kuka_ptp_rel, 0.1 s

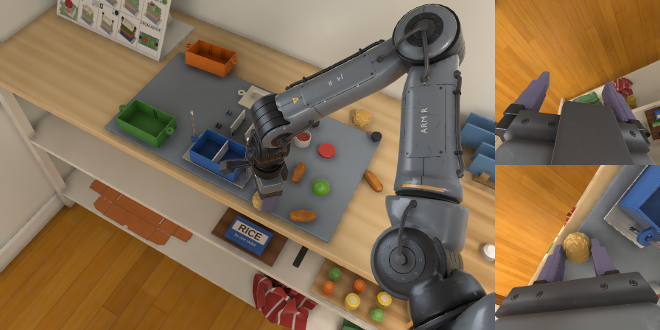R joints 47 130 -81 125 -54 7 -86, 133 -586 885, 0 0 -100, -6 -100 0, 46. L joints 20 -6 -56 93 37 -113 21, 385 -76 771, 0 0 -100, 0 -100 0, 94. Torso joints 357. Base. Camera 360 -93 1794, -20 -53 -82, -95 32 2

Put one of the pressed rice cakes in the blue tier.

R: PTP_REL {A1 0.60, A2 1.08, A3 1.51, A4 0.46, A5 -1.72, A6 1.18, A7 0.01}
R: GRIP(42.8)
L: PTP_REL {A1 -0.06, A2 -0.02, A3 0.01, A4 -0.07, A5 0.01, A6 0.10, A7 -0.02}
